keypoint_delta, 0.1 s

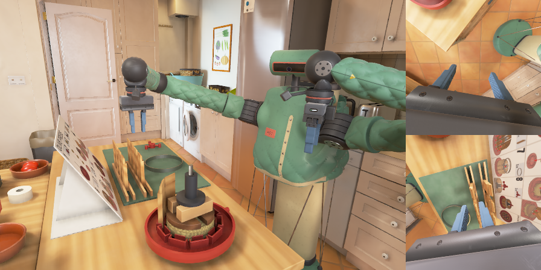R -230 238 877, 0 100 0, -89 0 -46, 26. L 311 216 667, 0 100 0, 53 0 85, 76. Base. Camera 476, 1 28 96, 100 -2 0

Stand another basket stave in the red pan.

R500556501500500500501500500 L500499501500501499500501499 B500500500
